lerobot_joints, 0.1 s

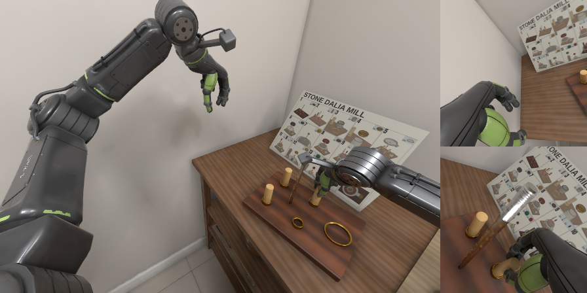R joints 84 27 -85 93 51 -75 65, 576 -57 92, 2 1 -100, 100 9 2, 15, tips 15 31 124, 24 60 125, 7 62 124, -10 43 56, -22 41 51. L joints 104 53 -67 93 79 -94 33, 525 280 324, 0 1 -100, -100 9 0, 40, tips 15 -19 124, 24 -74 125, 6 -74 125, -10 -40 66, -21 -39 59. Torso joints 361. Base. Head 28 36. Camera 100 42 526, 72 38 -58, 47 -89 0
{"right_j1.pos": 84.3, "right_j2.pos": 26.8, "right_j3.pos": -84.7, "right_j4.pos": 93.3, "right_j5.pos": 50.9, "right_j6.pos": -74.6, "right_j7.pos": 65.1, "right_grip.pos": 16, "right_thumb_x.pos": 14.5, "right_thumb_y.pos": 30.8, "right_thumb_z.pos": 123.6, "right_index_x.pos": 23.5, "right_index_y.pos": 60.1, "right_index_z.pos": 124.9, "right_middle_x.pos": 6.8, "right_middle_y.pos": 61.8, "right_middle_z.pos": 124.5, "right_ring_x.pos": -10.4, "right_ring_y.pos": 42.8, "right_ring_z.pos": 56.0, "right_little_x.pos": -21.8, "right_little_y.pos": 41.5, "right_little_z.pos": 51.3, "left_j1.pos": 103.9, "left_j2.pos": 52.9, "left_j3.pos": -66.5, "left_j4.pos": 93.2, "left_j5.pos": 78.9, "left_j6.pos": -93.8, "left_j7.pos": 32.5, "left_grip.pos": 42, "left_thumb_x.pos": 15.2, "left_thumb_y.pos": -19.2, "left_thumb_z.pos": 124.1, "left_index_x.pos": 24.0, "left_index_y.pos": -74.0, "left_index_z.pos": 125.3, "left_middle_x.pos": 6.2, "left_middle_y.pos": -74.4, "left_middle_z.pos": 125.3, "left_ring_x.pos": -9.6, "left_ring_y.pos": -40.2, "left_ring_z.pos": 65.6, "left_little_x.pos": -21.5, "left_little_y.pos": -39.0, "left_little_z.pos": 59.1, "t1.pos": 361.0, "forward.pos": 0.0, "left.pos": 0.0, "turn_left.pos": 0.0, "pan.pos": 27.7, "tilt.pos": 35.6}

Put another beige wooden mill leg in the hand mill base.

{"right_j1.pos": 84.1, "right_j2.pos": 26.7, "right_j3.pos": -84.8, "right_j4.pos": 93.1, "right_j5.pos": 51.0, "right_j6.pos": -74.6, "right_j7.pos": 65.0, "right_grip.pos": 0, "right_thumb_x.pos": 17.9, "right_thumb_y.pos": 55.5, "right_thumb_z.pos": 114.6, "right_index_x.pos": 21.1, "right_index_y.pos": 47.3, "right_index_z.pos": 120.6, "right_middle_x.pos": 5.7, "right_middle_y.pos": 49.8, "right_middle_z.pos": 119.5, "right_ring_x.pos": -10.5, "right_ring_y.pos": 42.5, "right_ring_z.pos": 56.0, "right_little_x.pos": -21.4, "right_little_y.pos": 41.5, "right_little_z.pos": 51.3, "left_j1.pos": 103.9, "left_j2.pos": 52.9, "left_j3.pos": -66.5, "left_j4.pos": 93.2, "left_j5.pos": 78.9, "left_j6.pos": -93.8, "left_j7.pos": 32.5, "left_grip.pos": 42, "left_thumb_x.pos": 15.3, "left_thumb_y.pos": -18.7, "left_thumb_z.pos": 124.1, "left_index_x.pos": 24.1, "left_index_y.pos": -74.4, "left_index_z.pos": 125.3, "left_middle_x.pos": 6.2, "left_middle_y.pos": -74.7, "left_middle_z.pos": 125.3, "left_ring_x.pos": -9.7, "left_ring_y.pos": -40.1, "left_ring_z.pos": 65.5, "left_little_x.pos": -21.2, "left_little_y.pos": -39.1, "left_little_z.pos": 58.8, "t1.pos": 360.9, "forward.pos": 0.0, "left.pos": 0.0, "turn_left.pos": 0.0, "pan.pos": 27.7, "tilt.pos": 35.6}
